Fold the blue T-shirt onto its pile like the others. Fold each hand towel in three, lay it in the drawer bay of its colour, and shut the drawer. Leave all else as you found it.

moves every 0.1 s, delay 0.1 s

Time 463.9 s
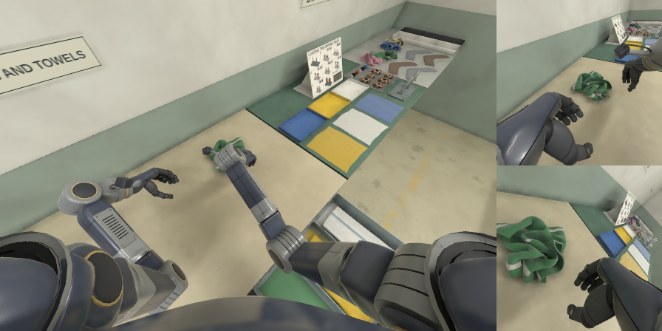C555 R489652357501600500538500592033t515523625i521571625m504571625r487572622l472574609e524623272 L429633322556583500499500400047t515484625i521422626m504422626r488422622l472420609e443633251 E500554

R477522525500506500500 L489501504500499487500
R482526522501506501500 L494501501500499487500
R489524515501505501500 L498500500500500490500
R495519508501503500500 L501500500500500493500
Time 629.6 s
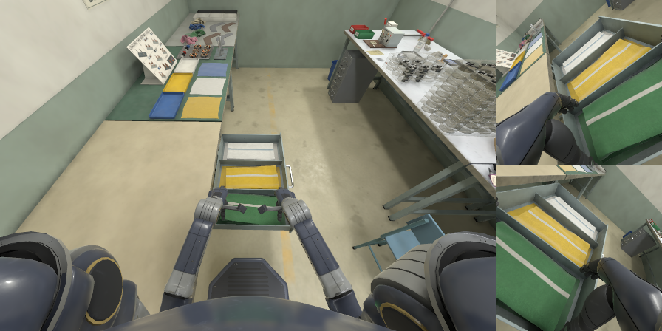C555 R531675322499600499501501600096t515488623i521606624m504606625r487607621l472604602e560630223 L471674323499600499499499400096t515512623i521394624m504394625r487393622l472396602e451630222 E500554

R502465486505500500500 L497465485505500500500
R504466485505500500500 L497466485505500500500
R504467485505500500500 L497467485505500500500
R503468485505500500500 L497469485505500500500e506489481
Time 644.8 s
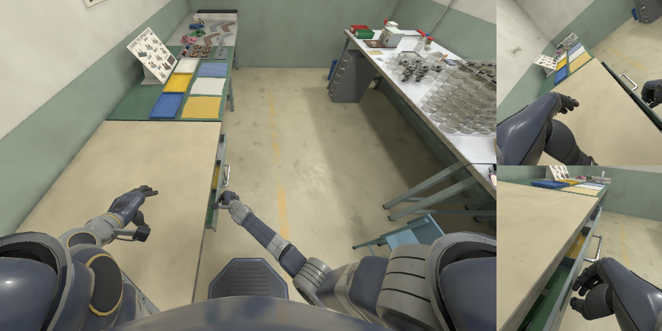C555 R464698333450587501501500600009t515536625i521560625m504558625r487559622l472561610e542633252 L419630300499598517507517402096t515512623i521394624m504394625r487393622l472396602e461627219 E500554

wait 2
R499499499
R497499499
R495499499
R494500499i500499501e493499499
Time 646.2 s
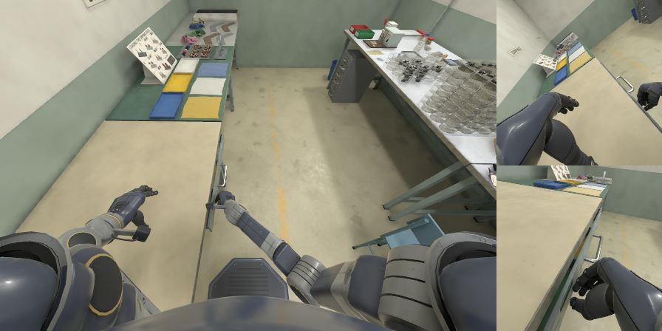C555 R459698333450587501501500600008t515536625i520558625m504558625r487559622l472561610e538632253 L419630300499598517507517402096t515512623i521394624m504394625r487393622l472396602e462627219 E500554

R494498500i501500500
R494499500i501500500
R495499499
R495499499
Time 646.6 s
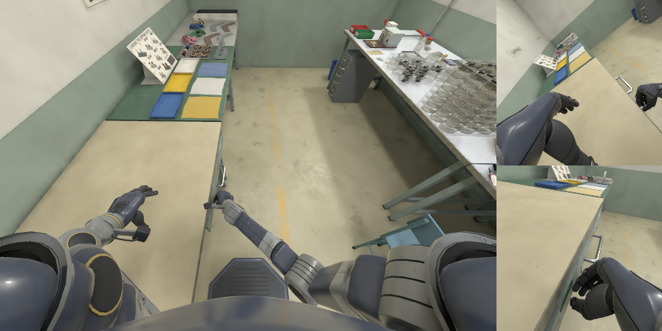C555 R457698333450587501501500600008t515536625i521558625m504558625r487559622l472561610e536632253 L419630300499598517507517402096t515512623i521394624m504394625r487393622l472396602e462627219 E500554

R495499499
R495499499
R495499500
R494499500
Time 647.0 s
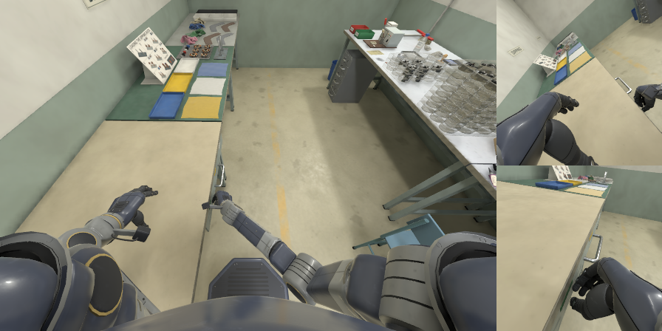C555 R455698333450587501501500600008t515536625i521559625m504558625r487559622l472561610e535632254 L419630300499598517507517402096t515512623i521394624m504394625r487393622l472396602e462627219 E500554

R494499500
R495499499i501500501
R495499499
R495499499
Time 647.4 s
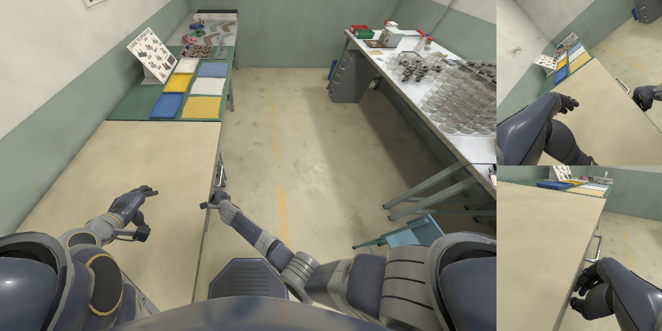C555 R453698333450587501501500600008t515536625i521558626m504558625r487559622l472561610e534631255 L419630300499598517507517402096t515512623i521394624m504394625r487393622l472396602e462627219 E500554

R494499499i500501500
R492499498
R491498498
R500499499i501502501
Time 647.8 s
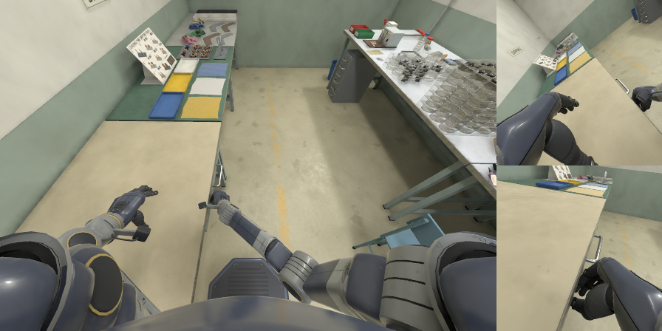C555 R452698333450587501502500600007t515536625i520557625m504558625r487559622l472561610e532631255 L419630300499598517507517402096t515512623i521394624m504394625r487393622l472396602e461627219 E500554

hold
Ri501502500
R499499499500500500500
hold
hold
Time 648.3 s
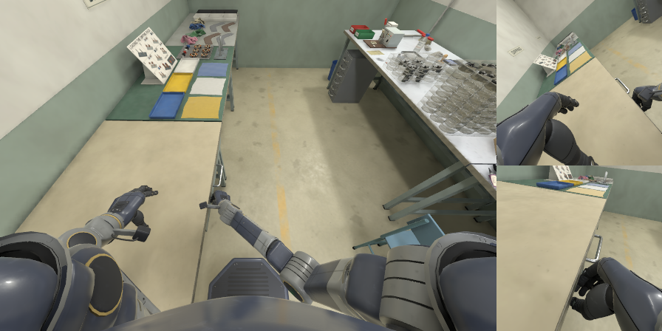C555 R453698333450587501502500600008t515535625i521558625m504558625r487559622l472561610e533631255 L419630300499598517507517402096t515512623i521394624m504394625r487393622l472396602e462627219 E500554

R508497498t500491500i501510501m500508500r500508500l501508500
R519496498501499500500t500483500i501520500m500517500r500516500l499514500
R532495497t500477500i500524500m500520500r500521500l500520500
R539491496t500475500i499523500m500521501r500524500l499523499
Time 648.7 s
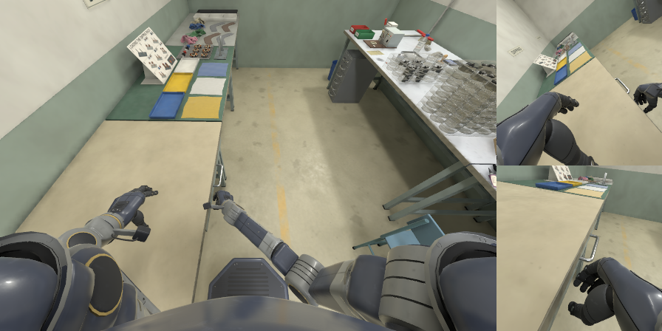C555 R459696333450587501501499600034t515523625i522573626m504571625r487571622l472572610e537632253 L419630300499598517507517402096t515512623i521394624m504394625r487393622l472396602e462627219 E500554

R540486494501500496500t500475500i499523500m500522501r500519501l499523495
R538481492501500493500t501477498i499520498m500524500r500524500l501517494
R535476490501500492500t500485498m500518499r500517499
R532474489502500492500l501507496
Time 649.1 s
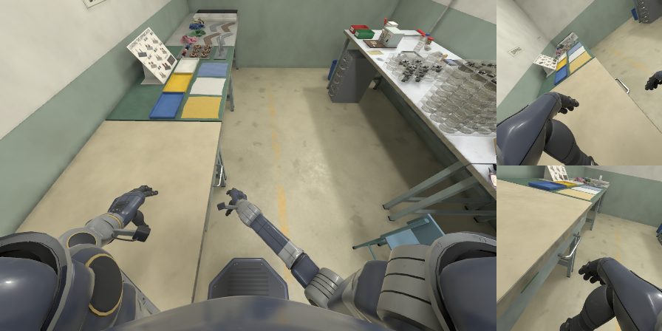C555 R476689330456590502501498600094t515492624i521603625m504600626r487602623l472598606e549634245 L419630300499598517507517402096t515512623i521394624m504394625r487393622l472396602e461627219 E500554

R529472489502500492500l500505497
R528471490501500492500
R528470490501500492500
R529470489502501492500
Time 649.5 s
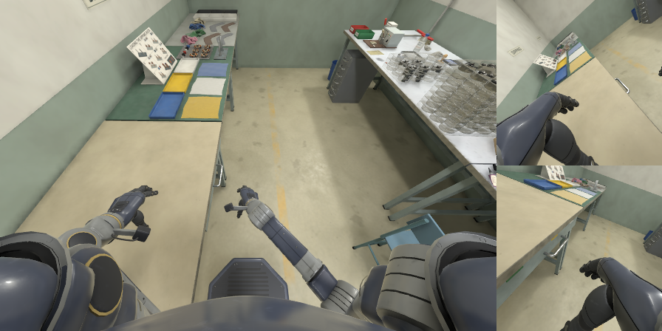C555 R489677326467594505501495600096t515488623i521605624m504606626r487607621l473602604e557633238 L419630300499598517507517402096t515512623i521394624m504394625r487393622l472396602e461627219 E500554

R530471488502501492500
R531472487502501491500
R530472487502501491500
R529471487502500492500
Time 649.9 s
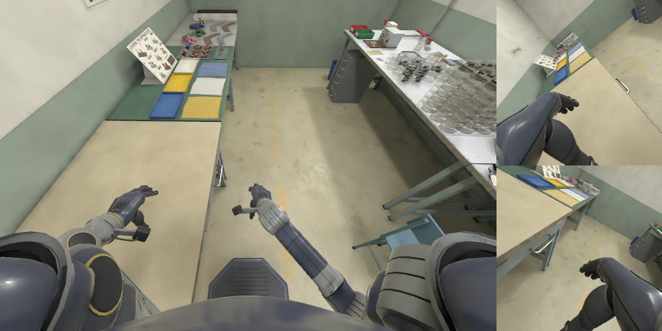C555 R503664320480598508501492600096t515488623i521605624m504606626r487607621l473602603e564631233 L419630300499598517507517402096t515512623i521394624m504394625r487393622l472396602e461627219 E500554

R529471487502500492500
R529472486502501492500
R527471485503501492500e515494493
R525471485502501492500e514494495
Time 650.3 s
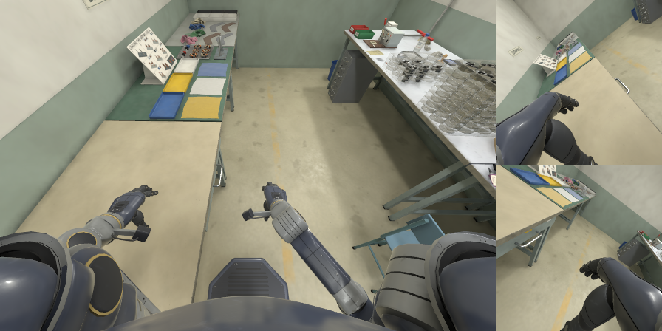C555 R516651315491599512501488599096t515488623i521605624m504606626r487607621l473602603e570629227 L419630300499598517507517402096t515512623i521394624m504394625r487393622l472396602e461627219 E500554

R520476488502501493500e508496496
R514483492501501495500e504497497
R507491496e502499499
Re501500500
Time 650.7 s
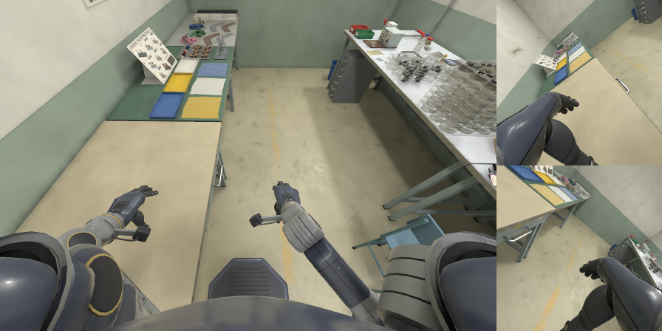C555 R524642310500599514501486599096t515488623i521605624m504606626r487607621l473602603e575627225 L419630300499598517507517402096t515512623i521394624m504394625r487393622l472396602e461627219 E500554

hold
hold
hold
hold
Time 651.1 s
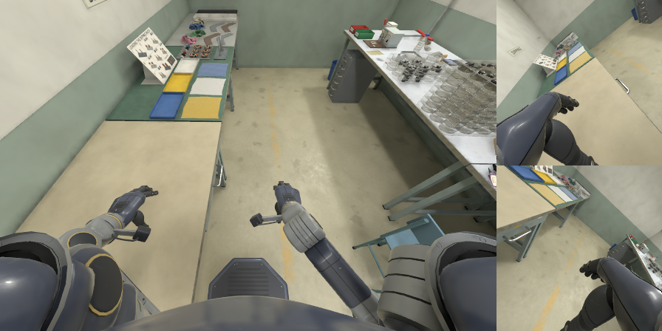C555 R524642310500599514501486599096t515488623i521605624m504606626r487607621l473602603e575627225 L419630300499598517507517402096t515512623i521394624m504394625r487393622l472396602e462627219 E500554

hold
hold
hold
hold
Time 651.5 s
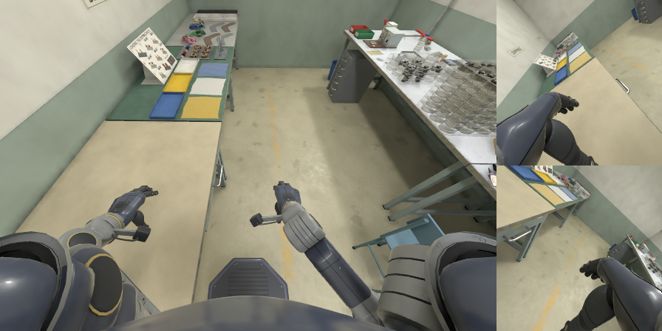C555 R524642310500599514501486599096t515488623i521605624m504606626r487607621l473602603e575627225 L419630300499598517507517402096t515512623i521394624m504394625r487393622l472396602e462627219 E500554

hold
hold
hold
hold
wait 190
done
